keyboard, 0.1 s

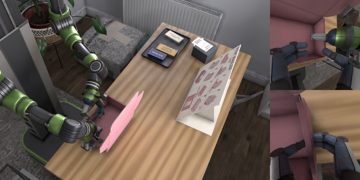R -164 1068 471, 9 99 -6, -56 0 -83, 4, tips 0 -20 127, 12 1 128, -12 2 130. L -158 985 556, 11 78 -62, -55 -47 -69, 35, tips 0 27 129, 12 -25 131, -12 -25 130. Base. Camera 1900, 3 80 60, 100 -3 0

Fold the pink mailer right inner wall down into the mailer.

R> x4 index 0 -1 -1 L> a16 r2 s15 k1
